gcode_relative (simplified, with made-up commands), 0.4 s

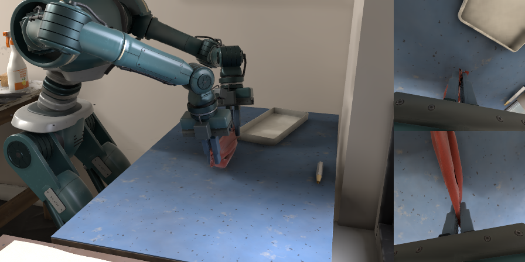R 488 -221 53, 15 21 -97, 99 -2 15, 6. L 491 -15 54, 15 -23 -96, 99 3 15, 6. Base. Camera 760 -1237 475, -28 91 -32, 95 30 1

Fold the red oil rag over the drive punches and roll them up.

T1 G91 G1 X0.0 Y-9.9 Z-20.2 A0.0 B0.0 C0.0 S4.4
T2 G91 G1 X0.4 Y-10.5 Z-20.7 A0.0 B0.0 C0.2 S4.7
